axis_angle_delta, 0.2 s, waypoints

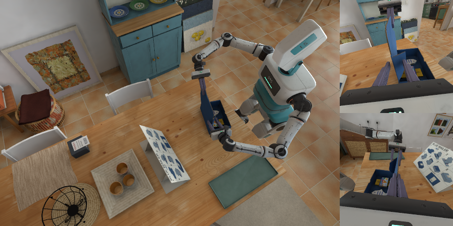R 560 -76 258, 1 89 -47, 100 -1 -1, 2. L 553 116 176, 1 -88 -47, -100 -2 2, 45. Base. Camera 976 694 1429, -10 -49 -86, -97 22 -1

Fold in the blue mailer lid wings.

right position: -0.1 0.2 0.0; rotation: 0.85 0.33 -0.42 0.1; gripper: 0.0
left position: 0.4 -2.4 0.0; rotation: 0.00 0.00 -1.00 1.5; gripper: 0.5
base: 0.0 0.0 0.0
